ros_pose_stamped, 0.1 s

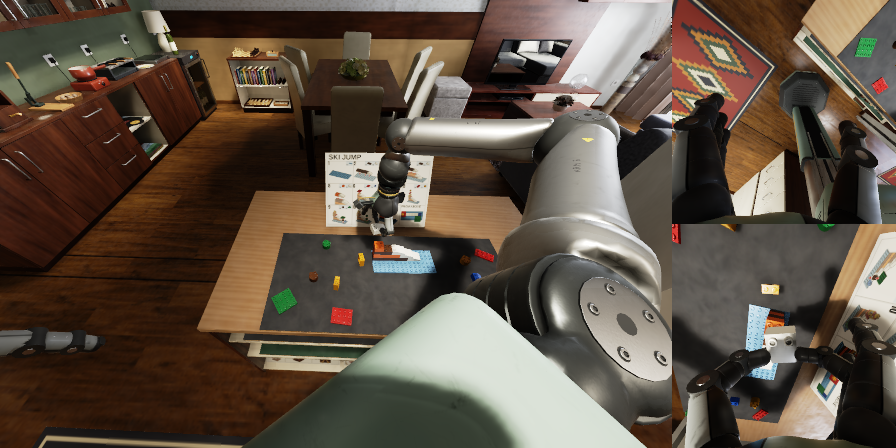R 453 -425 171, 2 2 -100, 96 -28 2, 25, tips 0 -24 130, 23 78 145, 0 19 130, -23 78 145. L 351 250 418, 0 -1 -100, 0 -100 1, 126, tips 0 76 145, 23 -74 147, 0 -74 147, -23 -74 147. Base. Head -33 48. Camera 120 -44 723, 56 -36 -74, -54 -84 0
right_pose: {position: {x: 0.4531, y: -0.4253, z: 0.1709}, orientation: {x: 0.799, y: 0.601, z: 0.013, w: 0.000}}
right_gripper: {position: 0.0246}
right_thumb: {thumb_x: 0.0000, thumb_y: -0.0235, thumb_z: 0.1297}
right_index: {index_x: 0.0230, index_y: 0.0780, index_z: 0.1449}
right_middle: {middle_x: 0.0000, middle_y: 0.0188, middle_z: 0.1303}
right_ring: {ring_x: -0.0230, ring_y: 0.0776, ring_z: 0.1448}
left_pose: {position: {x: 0.3505, y: 0.2496, z: 0.4177}, orientation: {x: 1.000, y: 0.000, z: -0.001, w: 0.003}}
left_gripper: {position: 0.1261}
left_thumb: {thumb_x: 0.0000, thumb_y: 0.0757, thumb_z: 0.1449}
left_index: {index_x: 0.0230, index_y: -0.0741, index_z: 0.1465}
left_middle: {middle_x: 0.0000, middle_y: -0.0741, middle_z: 0.1465}
left_ring: {ring_x: -0.0230, ring_y: -0.0741, ring_z: 0.1465}
base: {forward: 0.0000, left: 0.0000, turn_left: 0.000}
head: {pan: -0.570, tilt: 0.834}

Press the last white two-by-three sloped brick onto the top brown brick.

right_pose: {position: {x: 0.4172, y: -0.4596, z: 0.1560}, orientation: {x: 0.869, y: 0.496, z: 0.009, w: -0.003}}
right_gripper: {position: 0.0101}
right_thumb: {thumb_x: 0.0000, thumb_y: -0.0046, thumb_z: 0.1180}
right_index: {index_x: 0.0230, index_y: 0.0789, index_z: 0.1449}
right_middle: {middle_x: 0.0000, middle_y: -0.0069, middle_z: 0.1133}
right_ring: {ring_x: -0.0230, ring_y: 0.0776, ring_z: 0.1447}
left_pose: {position: {x: 0.3506, y: 0.2493, z: 0.4178}, orientation: {x: 1.000, y: 0.000, z: -0.001, w: 0.003}}
head: {pan: -0.569, tilt: 0.834}
